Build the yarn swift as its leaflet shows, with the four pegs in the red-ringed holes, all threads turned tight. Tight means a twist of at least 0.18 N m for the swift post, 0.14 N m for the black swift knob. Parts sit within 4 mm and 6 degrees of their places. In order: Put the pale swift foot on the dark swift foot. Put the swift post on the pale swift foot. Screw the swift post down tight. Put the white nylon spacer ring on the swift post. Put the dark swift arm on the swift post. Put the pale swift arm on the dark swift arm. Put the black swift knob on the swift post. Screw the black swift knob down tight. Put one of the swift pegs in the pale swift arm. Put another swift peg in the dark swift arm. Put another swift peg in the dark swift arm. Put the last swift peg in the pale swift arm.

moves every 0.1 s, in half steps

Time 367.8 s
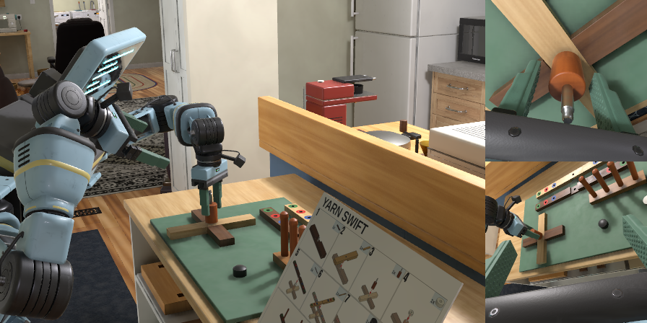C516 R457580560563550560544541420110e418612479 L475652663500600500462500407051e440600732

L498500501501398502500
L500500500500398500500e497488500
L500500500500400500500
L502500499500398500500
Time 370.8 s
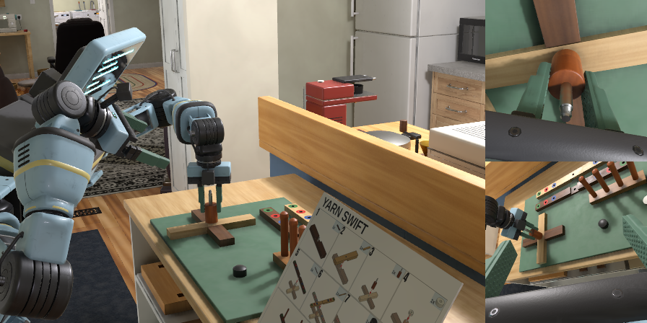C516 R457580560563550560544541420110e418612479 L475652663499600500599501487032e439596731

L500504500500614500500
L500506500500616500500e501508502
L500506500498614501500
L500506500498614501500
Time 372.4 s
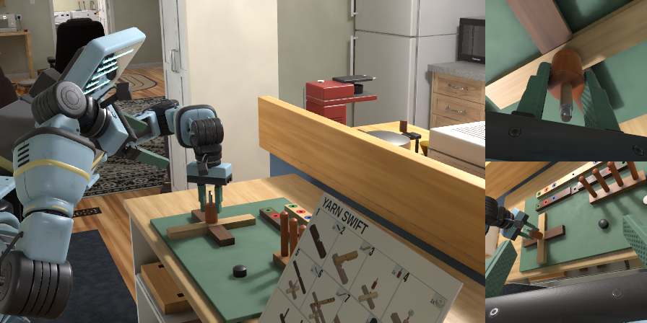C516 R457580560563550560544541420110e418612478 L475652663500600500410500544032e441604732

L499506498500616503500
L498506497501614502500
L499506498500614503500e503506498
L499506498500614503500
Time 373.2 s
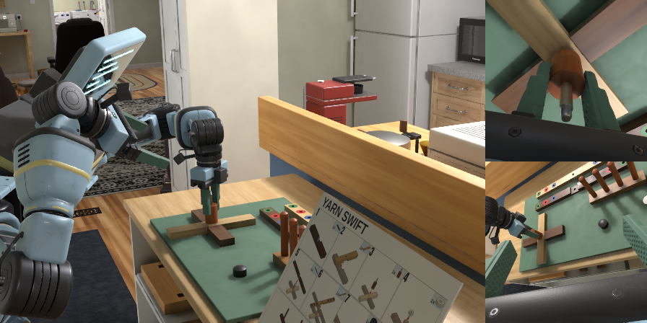C516 R457580560563550560544541420110e418613478 L475652663500600500559500581032e441607732

L499500498500568500500
hold
L500500500
L500500500501492502500e500492500
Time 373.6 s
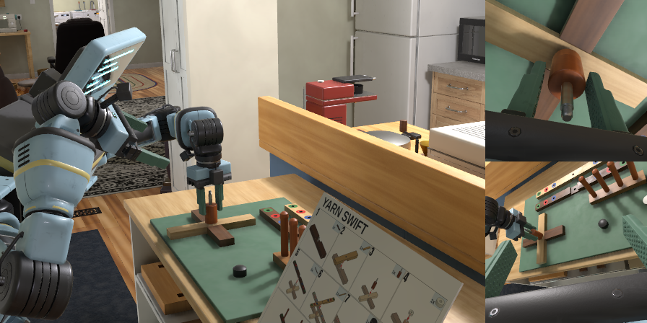C516 R457580560563550560544541420110e418612478 L475652663500600500580500560042e441608732

L500500500501450502500e500490500
L500500500500406500500
L500500500500386500500
L501500502500384500500e500492500
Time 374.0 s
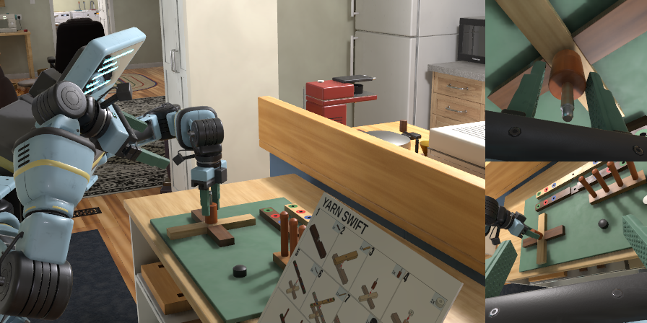C516 R457580560563550560544541420110e418612478 L475652663499600500534501594042e441607732

L501500502500382500500
L500500500500382500500e496488501
L499500498500384500500
L500498500502382499500
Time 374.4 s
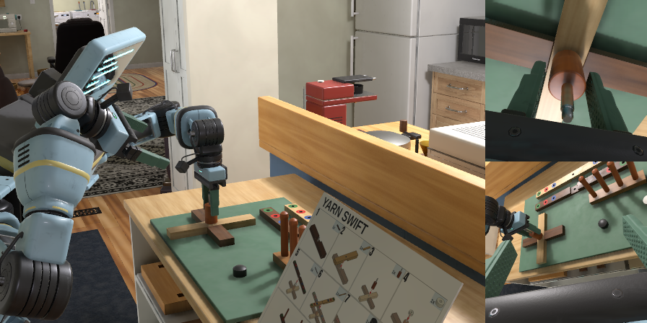C516 R457580560563550560544541420110e418613478 L475652663500600499448500585042e441604732

L500500500500382500500e499490498
L498500501500382500500
L500500500500382500500
L500500500500382500500e499492498
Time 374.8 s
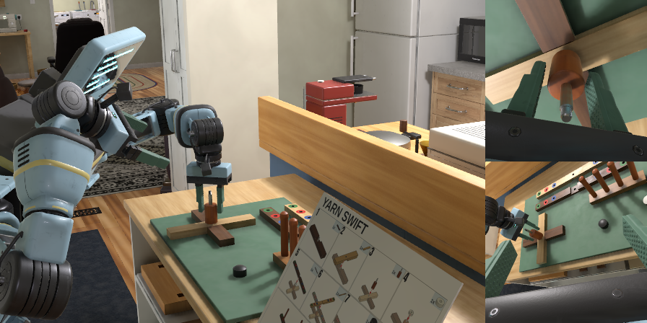C516 R457580560563550560544541420110e418612478 L475652663500600500401500513042e441603732

L500500500500382500500
L500500500500382500500
L500500500500384500500e499490498
L501500502501384502500
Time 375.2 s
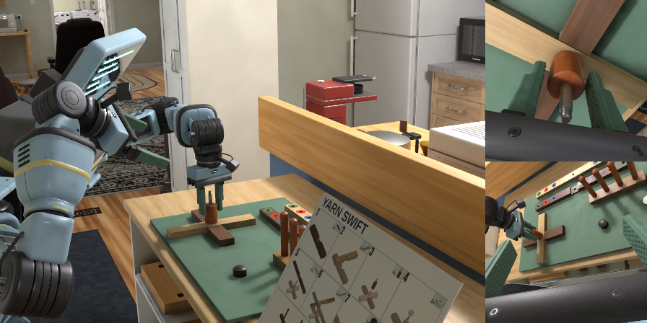C516 R457580560563550560544541420110e418613479 L475652663500600500427499431042e440601732

L500500500500382500500e499486496
L500500500502382499500
L498500501502382499500
L500500500500382500500e497488500
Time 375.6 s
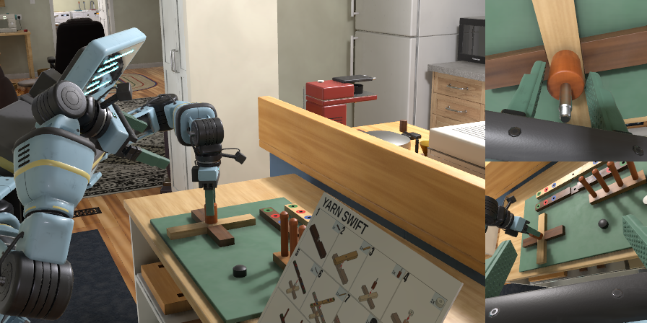C516 R457580560563550560544541420110e418613479 L475652663500600500508500400042e440599732

L500500500500384500500
L500500500500384500500
L500500500501382502500
L500500500501382502500e499484496
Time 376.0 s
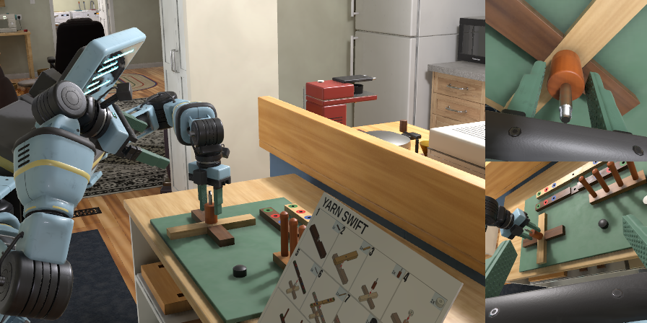C516 R457580560563550560544541420110e418613479 L475652663499600500583500444042e440597731

L500500500500384500500
L500500500502390499460
L500500503500432500460
L500500500500478500460
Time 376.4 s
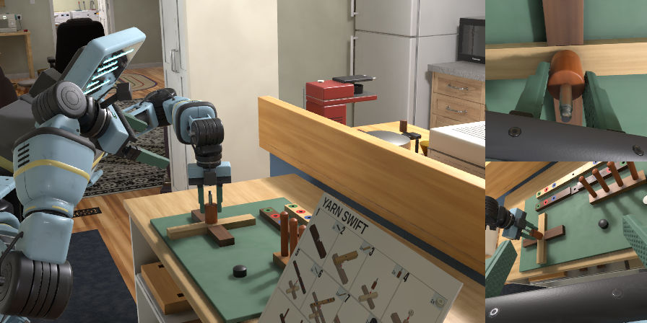C516 R457580560563550560544541420110e418612478 L475652663499600500599501514033e439595731

L500500500
L500500500500500500500
hold
hold
L500500500500550500500
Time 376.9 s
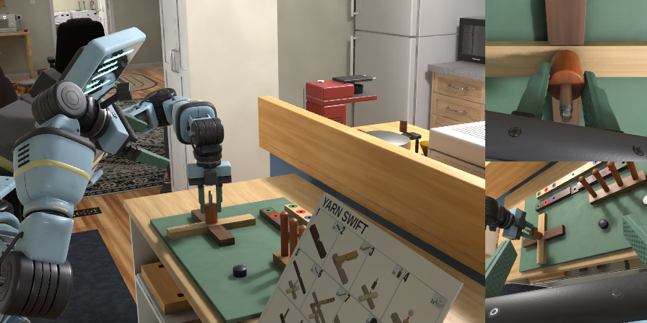C516 R457580560563550560544541420110e418612478 L475652663500600500599500515032e439595731

L500502500500600500500e501508502
L500504500498618501500
L500506500498616501500e501508502
L500506500498616501500
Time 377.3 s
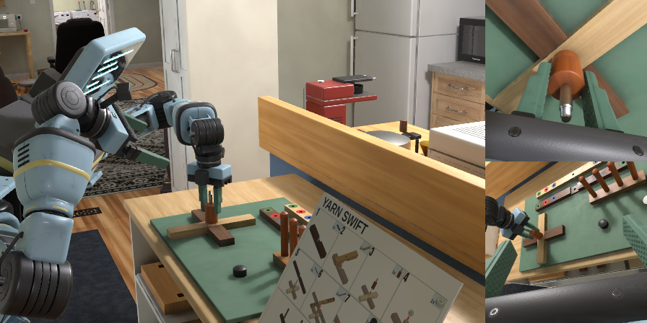C516 R457580560563550560544541420110e418612478 L475652663500600500579500439032e439597731

L499506498500618500500
L499506498498618501500
L500506500498618501500e500508503
L500506500498616501500
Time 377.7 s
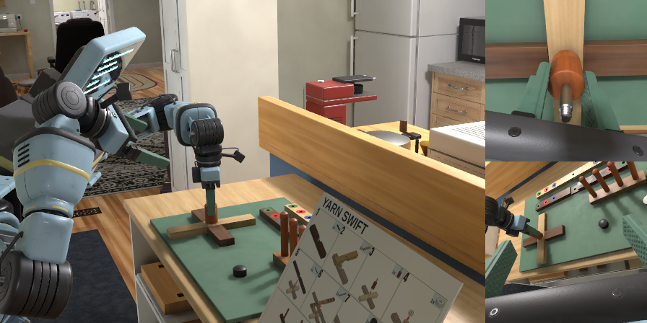C516 R457580560563550560544541420110e418612478 L475652663500600500502500400032e440599732

L500506500500618503500
L499506498500618503500
L499506498498616501500e502506499
L499506498498616501500
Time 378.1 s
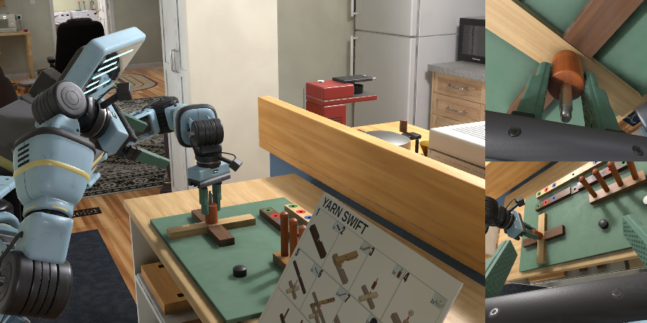C516 R457580560563550560544541420110e418613478 L475652663500600500424500436032e440601732

L499506498498618501500
L500506500498616501500
L499506498500616503500e503504498
L499506498501618502500
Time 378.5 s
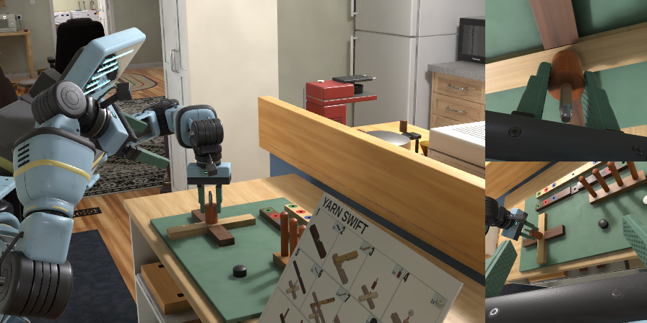C516 R457580560563550560544541420110e418612478 L475652663500600500402500519032e440603732

L499506498500618500500
L500506500500618503500
L500506500500618503500e502506499
L499506498500620500500
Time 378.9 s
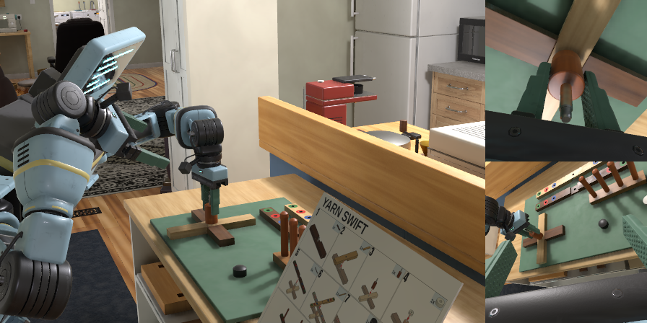C516 R457580560563550560544541420110e418612478 L475652663500600499453500588032e441604732

L499506498500618500500
L500504500501618502500
L499502498501618502500e505506496
L499500498500618500500
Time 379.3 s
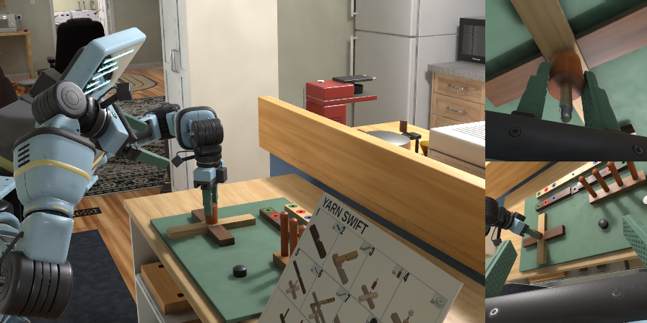C516 R457580560563550560544541420110e418612479 L475653663500600500539500592032e441606732

L500500497500610500510e503500498
L502500499501568502500
L500498500
L498500501500504500500
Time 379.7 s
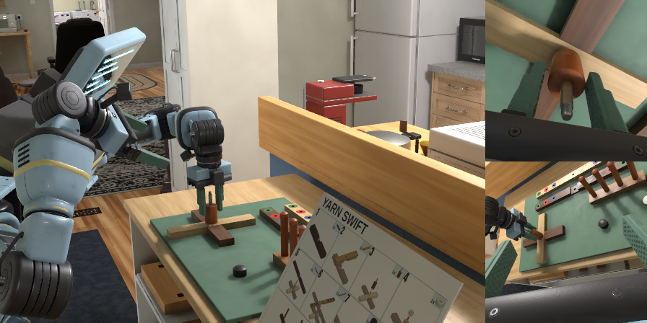C516 R457580560563550560544541420110e418612478 L475652663499600500580501560042e442607731

L500500500500492500500
L501500502500450500500
L500500500500406500500
L500500500500386500500e500494503
